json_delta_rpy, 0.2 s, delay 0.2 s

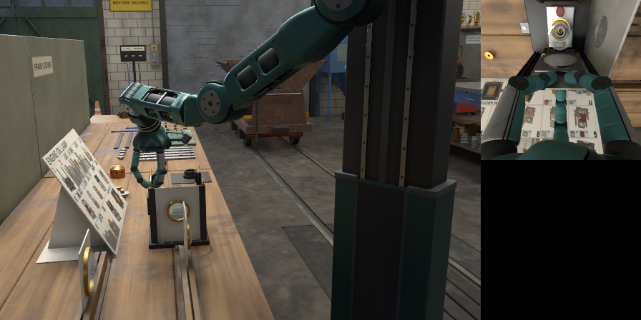R 116 -568 159, 2 -2 -100, 91 40 1, 15, tips 0 -16 152, 13 8 152, -14 8 152. Base. Camera 840 472 517, -69 -68 -23, -70 72 -1

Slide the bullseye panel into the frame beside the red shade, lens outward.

{"arm": {"position": {"x": 9.1, "y": 6.3, "z": 30.5}, "rotation": {"roll": 0.3, "pitch": 0.1, "yaw": 1.5}, "grip": 0.18, "thumb": {"thumb_x": 0.0, "thumb_y": -1.8, "thumb_z": 0.2}, "index": {"index_x": 1.1, "index_y": 0.9, "index_z": 0.1}, "middle": {"middle_x": -1.3, "middle_y": 0.6, "middle_z": -0.1}}}
